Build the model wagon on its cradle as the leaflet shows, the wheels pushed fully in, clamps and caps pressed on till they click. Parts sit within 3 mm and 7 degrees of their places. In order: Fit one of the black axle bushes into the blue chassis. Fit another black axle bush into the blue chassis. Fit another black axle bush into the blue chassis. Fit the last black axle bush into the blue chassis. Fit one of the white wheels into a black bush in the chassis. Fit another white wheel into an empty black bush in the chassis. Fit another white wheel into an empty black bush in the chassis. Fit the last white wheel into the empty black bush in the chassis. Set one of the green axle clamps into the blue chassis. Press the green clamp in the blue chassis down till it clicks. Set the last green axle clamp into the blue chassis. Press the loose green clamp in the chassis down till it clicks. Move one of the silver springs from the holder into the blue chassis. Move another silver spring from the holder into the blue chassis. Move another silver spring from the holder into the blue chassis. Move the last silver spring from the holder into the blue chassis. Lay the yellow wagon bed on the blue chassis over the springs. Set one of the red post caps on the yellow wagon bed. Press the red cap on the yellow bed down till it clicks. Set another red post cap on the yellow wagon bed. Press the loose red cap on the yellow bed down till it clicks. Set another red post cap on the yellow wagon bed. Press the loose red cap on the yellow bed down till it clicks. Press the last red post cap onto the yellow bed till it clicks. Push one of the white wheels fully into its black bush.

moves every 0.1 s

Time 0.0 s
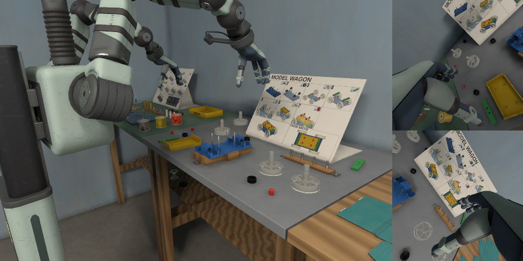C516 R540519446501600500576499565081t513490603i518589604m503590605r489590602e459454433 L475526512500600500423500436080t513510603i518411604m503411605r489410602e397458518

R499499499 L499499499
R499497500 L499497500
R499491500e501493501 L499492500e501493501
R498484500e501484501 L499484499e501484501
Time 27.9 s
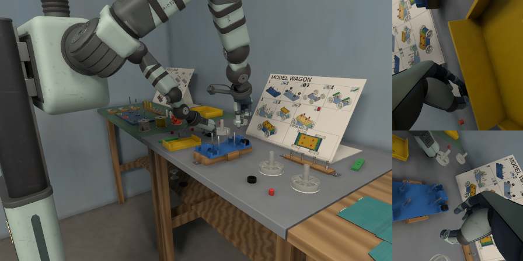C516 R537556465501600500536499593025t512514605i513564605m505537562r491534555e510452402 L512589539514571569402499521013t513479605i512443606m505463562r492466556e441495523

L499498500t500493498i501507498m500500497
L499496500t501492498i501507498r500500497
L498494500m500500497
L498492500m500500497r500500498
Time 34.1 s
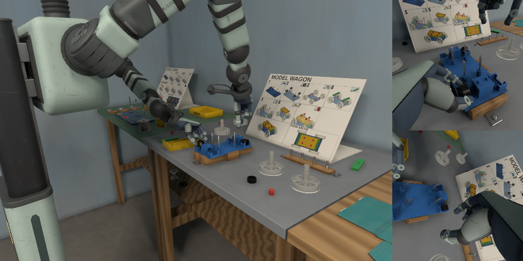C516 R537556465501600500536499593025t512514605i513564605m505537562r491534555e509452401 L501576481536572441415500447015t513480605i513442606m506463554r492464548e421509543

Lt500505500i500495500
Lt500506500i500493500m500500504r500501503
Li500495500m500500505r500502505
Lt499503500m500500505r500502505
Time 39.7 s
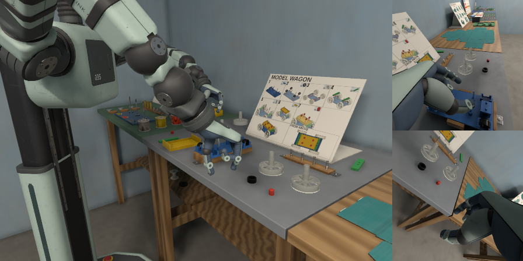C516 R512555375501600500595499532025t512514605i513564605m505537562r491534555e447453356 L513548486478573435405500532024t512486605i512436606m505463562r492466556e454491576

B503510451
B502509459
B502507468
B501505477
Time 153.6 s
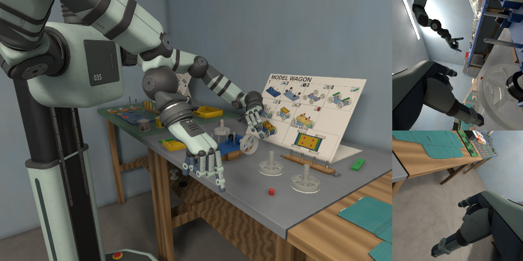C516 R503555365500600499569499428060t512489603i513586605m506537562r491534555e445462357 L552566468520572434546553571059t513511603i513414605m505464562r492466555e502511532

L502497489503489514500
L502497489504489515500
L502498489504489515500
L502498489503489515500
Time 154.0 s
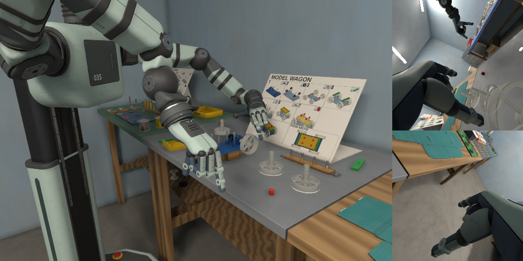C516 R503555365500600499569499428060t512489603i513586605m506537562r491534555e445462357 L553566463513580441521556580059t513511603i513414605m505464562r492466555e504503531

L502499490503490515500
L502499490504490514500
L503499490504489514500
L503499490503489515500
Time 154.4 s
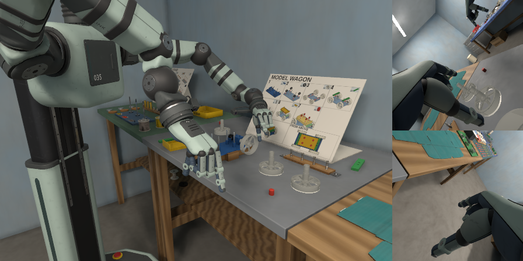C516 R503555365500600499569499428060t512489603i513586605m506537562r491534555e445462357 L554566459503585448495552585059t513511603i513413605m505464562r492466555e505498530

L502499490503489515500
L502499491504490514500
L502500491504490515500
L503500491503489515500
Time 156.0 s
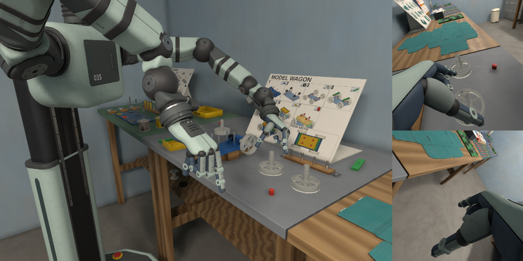C516 R503555365500600499569499428060t512489603i513586605m506537562r491534555e445462356 L557572445460580456426499567060t513511603i513412604m505464562r492466555e507496516

hold
L498499500500500500500
hold
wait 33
L500510500499500500500
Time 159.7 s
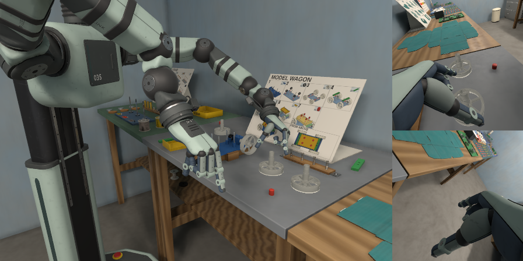C516 R503555365500600499569499428060t512489603i513586605m506537562r491534555e445462356 L557572445460580456425499566060t513511603i513412604m505464562r492466555e507496516

L501520500498500500500
L500523500
L499520500
L498516500
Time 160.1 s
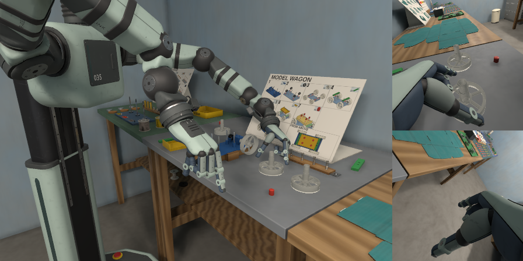C516 R503555365500600499569499428060t512489603i513586605m506537562r491534555e445462356 L558581445459579455425500566060t513511603i513412604m505464562r492466555e507505513

L498513501500500500500
L498509500
L498505500
L499502500
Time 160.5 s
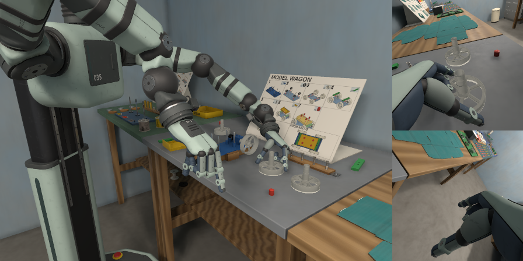C516 R503555365500600499569499428060t512489603i513586605m506537562r491534555e445462356 L558586445459579455425499566060t513511603i513412604m505464562r492466555e506510511

hold
hold
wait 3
L498499502
hold
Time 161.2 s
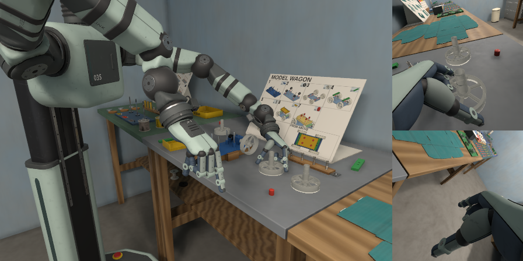C516 R503555365500600499569499428060t512489603i513586605m506537562r491534555e445462356 L558586445459579455425499566060t513511603i513412604m505464562r492466555e506510511

hold
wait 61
Lt500494501i500502500
Lt500491501i500505501
L499499500t500491501i500505501
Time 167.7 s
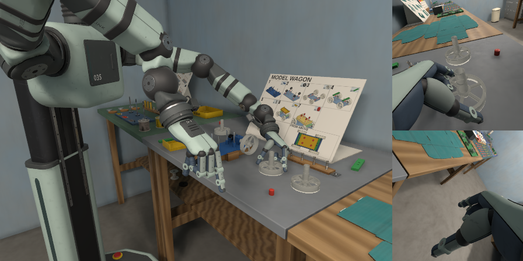C516 R503555365500600499569499428060t512489603i513586605m506537562r491534555e445462356 L558586445459579455425499566053t513506604i513416605m505464562r492466555e506510511

Lt500493500
Lt500492502i500503501
Lt500485502i500512502m500500498r500500498
Lt500478501i500520502m500500497
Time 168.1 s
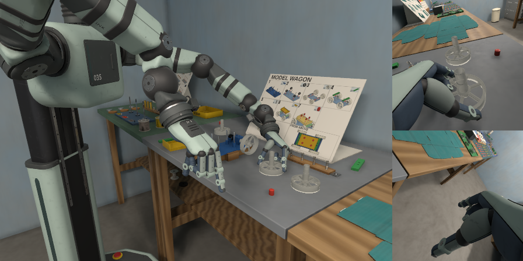C516 R503555365500600499569499428060t512489603i513586605m506537562r491534555e445462356 L558586445459579455425500566049t513503605i513418606m505464562r492466555e506510511

L498497500i500520502r500500497
L498495500t500479501m500500497
L499493501m500500497r500500498
L499490501t501479501r500500498
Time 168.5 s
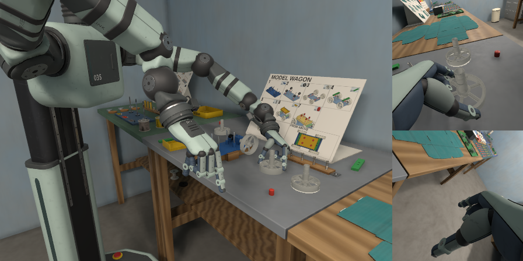C516 R503555365500600499569499428060t512489603i513586605m506537562r491534555e445462356 L558585445459579455425500566048t512502605i513419606m505463558r492466552e506509512

L497480503501500500500m500500497r500500498
L495467507503499500500
L491460515507496501500m500500498r500500498e501452521
L486459523511494503500m500500498e495445523
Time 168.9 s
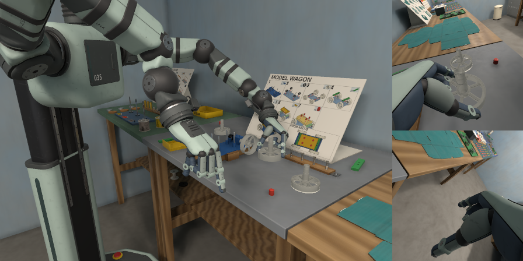C516 R503555365500600499569499428060t512489603i513586605m506537562r491534555e445462356 L556573448460581458424496564048t512502605i513419606m505463555r492466550e507493519

L481464529515494503500e491446519
L480471531517493503500m500499498r500499498e488451513
L481479532517492503500
L481483531517493503500
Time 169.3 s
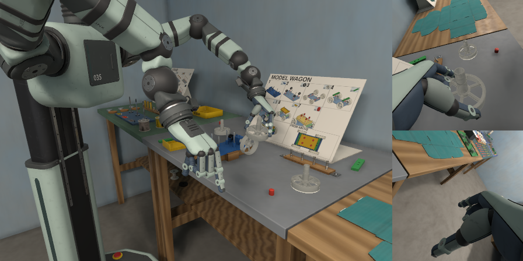C516 R502555365500600499569499428060t512489603i513586605m506537562r491534555e445462356 L548560462461588474418479553048t512502605i513419606m505463553r492465548e502471526

L481486530517493504500
L481488530517492504500r500499499
L482491530517492503500
L482493529517493503500
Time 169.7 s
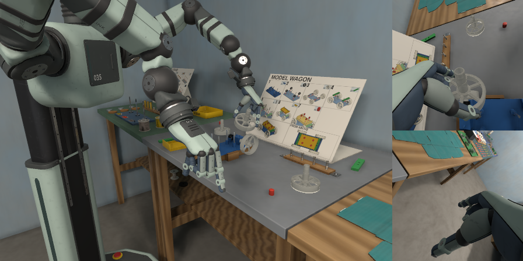C516 R503555365500600499569499428060t512489603i513586605m506537562r491534555e445462357 L541555476459591492414465536048t512502605i513419606m505462553r492464547e496459527

L482495528517493503500
L483497528517493503500
L483499528517493503500
L483500527517493503500
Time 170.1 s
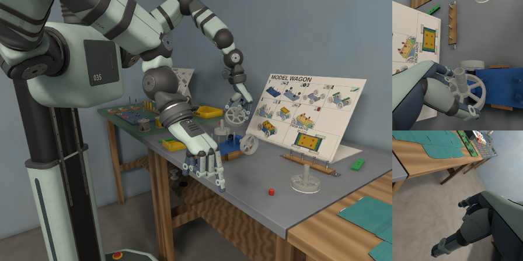C516 R503555365500600499569499428060t512489603i513586605m506537562r491534555e445462357 L534554490456589511412455517048t512502605i513419606m505462553r492464547e493451522

L484501526517492503500
L484502526517492503500
L484505525516493503500
L485507525516493503500
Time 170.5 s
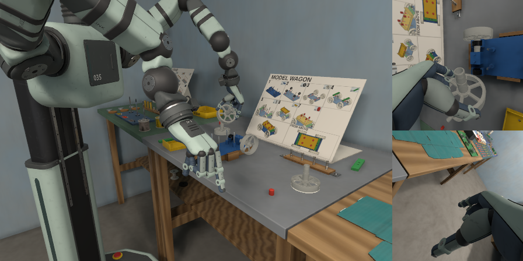C516 R502555365500600499569499428060t512489603i513586605m506537562r491534555e445462357 L527556502451583528413450494048t512502605i513419606m505462553r492464547e493449514

L486508524517493503500
L487510522517493503500
L489513520517493503500
L490516519517493503500
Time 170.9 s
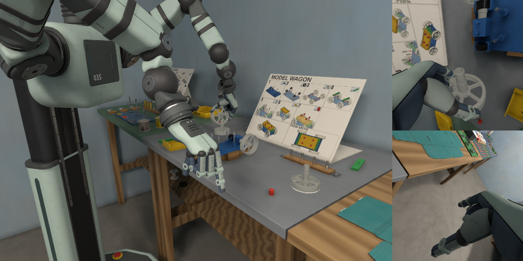C516 R502555365500600499569499428060t512489603i513586605m506537562r491534555e445462357 L522560513444572542417452472048t512502605i513419606m505462553r492464547e496454504

L492522515516493503500
L497528510516493502500
L503531501514494502500
L507532492509496501500
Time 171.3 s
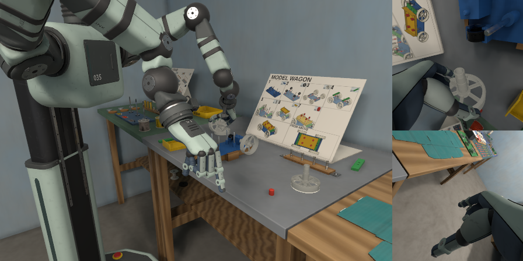C516 R503555365500600499569499428060t512489603i513586605m506537562r491534555e445462357 L521571517437558551423458453048t512502605i513419606m505462553r492464547e502472491

L508526489505499501500
L506517490502500500500
L503507495
L500502499
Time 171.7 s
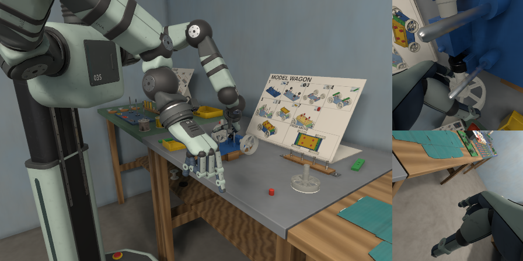C516 R503555365500600499569499428060t512489603i513586605m506537562r491534555e445462356 L524579513436555553424460449048t513502605i513419606m505462553r492464547e503483484

hold
hold
hold
hold
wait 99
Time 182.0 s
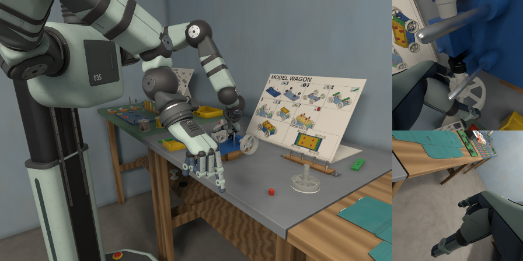C516 R502555365500600499569499428060t512489603i513586605m506537562r491534555e445462356 L524580513436556553424460449048t513502605i513419606m505462553r492464547e503483484

L500500499500500501500
L500500497500499502500
L501500496500499502500
L502500496
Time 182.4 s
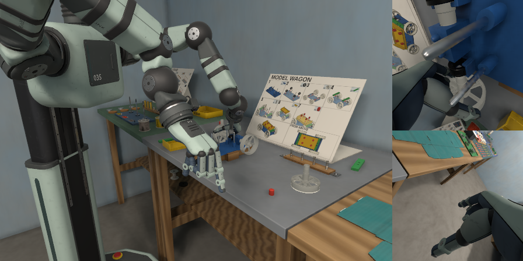C516 R503555365500600499569499428060t512489603i513586605m506537562r491534555e445462356 L524580511434554552425458449048t513502605i513419606m505462553r492464547e503484483

L502500496
L502500496
L502499496
L502499496
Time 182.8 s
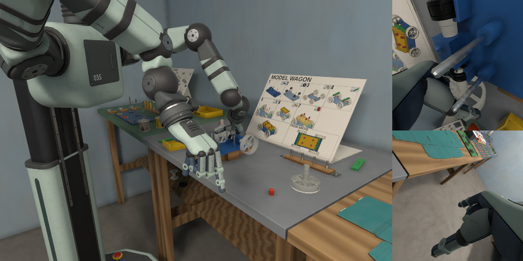C516 R502555365500600499569499428060t512489603i513586605m506537562r491534555e445462356 L526580509434554552425458449048t513502605i513419606m505462553r492464547e502486481

L502499496
L503500496
L503500496
L502499496
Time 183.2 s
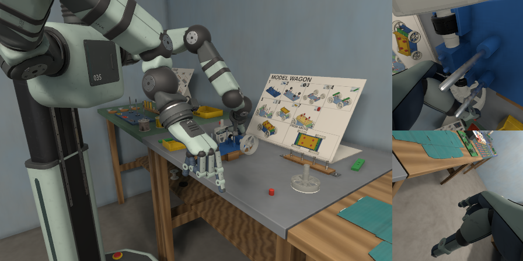C516 R503555365500600499569499428060t512489603i513586605m506537562r491534555e445462356 L527580507434554552425458448048t513502605i513419606m505462553r492464547e502487479

L502499496
L502499496
L502499497
L502499497
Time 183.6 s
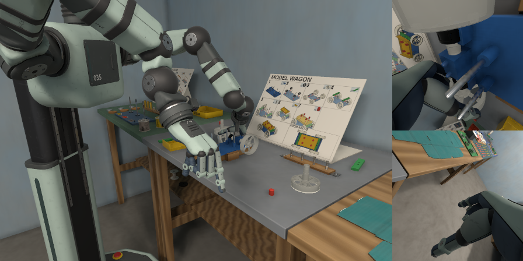C516 R502555365500600499569499428060t512489603i513586605m506537562r491534555e445462356 L529580505434554552425458448048t513502605i513419606m505462553r492464547e501488478

L502499496
L502500496
L502500496t500479501i501520502
L502499496
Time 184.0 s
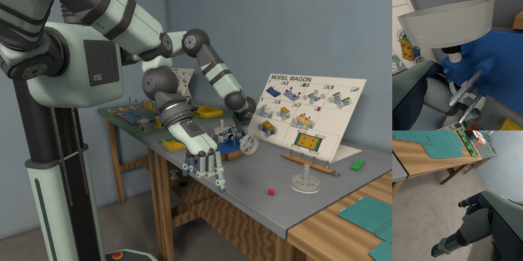C516 R502555365500600499569499428060t512489603i513586605m506537562r491534555e445462356 L530580503434554552425458448048t512502605i513419606m505462553r492464547e500490476

L503499496
L502499497499501500500
L501499498
hold
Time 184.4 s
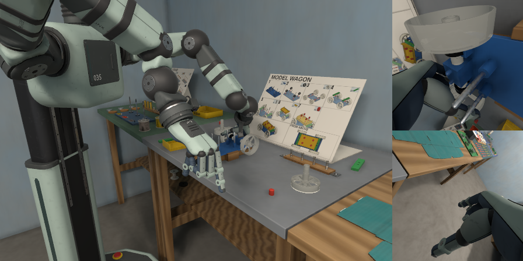C516 R502555365500600499569499428060t512489603i513586605m506537562r491534555e445462356 L531580502434554552425458449048t511502605i513419606m505462553r492464547e500491475

hold
hold
Lt502480501
hold
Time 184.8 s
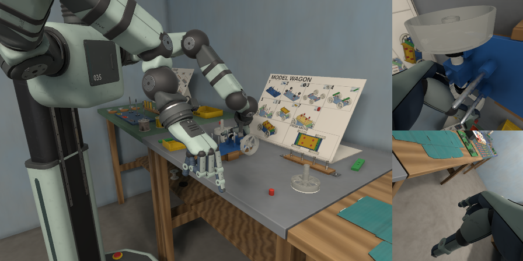C516 R502555365500600499569499428060t512489603i513586605m506537562r491534555e445462357 L531580502434554552425458449048t511502605i513419606m505462553r492464547e500491475

hold
hold
hold
hold
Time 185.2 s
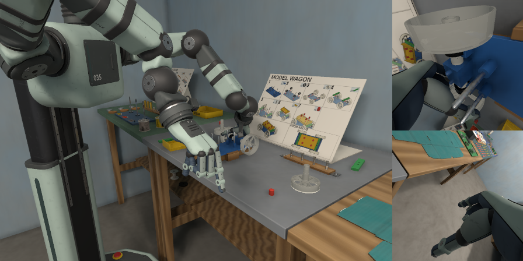C516 R502555365500600499569499428060t512489603i513586605m506537562r491534555e445462356 L531580502434554552425458449048t511502605i513419606m505462553r492464547e500491475

Lt503480501
hold
hold
hold
